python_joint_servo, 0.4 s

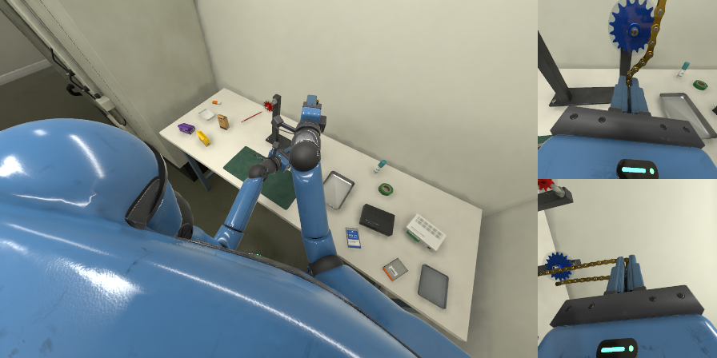R joints -45 25 113 -36 -54 114, 594 152 458, 96 29 0, 0 0 100, 8. L joints 5 -5 109 41 -33 134, 612 182 198, 94 -28 -19, -30 -95 -9, 8. Torso joints 699. Camera 91 33 810, 46 25 -85, 47 -88 0
right.servo_j([-0.790, 0.431, 1.970, -0.633, -0.937, 1.983])
right.gripper.move(0.008)
left.servo_j([0.087, -0.086, 1.907, 0.720, -0.577, 2.338])
left.gripper.move(0.008)
torso.move(0.699)

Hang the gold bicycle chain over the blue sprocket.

right.servo_j([-0.727, 0.385, 2.086, -0.501, -1.049, 1.917])
right.gripper.move(0.000)
left.servo_j([0.179, -0.044, 1.961, 0.638, -0.721, 2.055])
left.gripper.move(0.000)
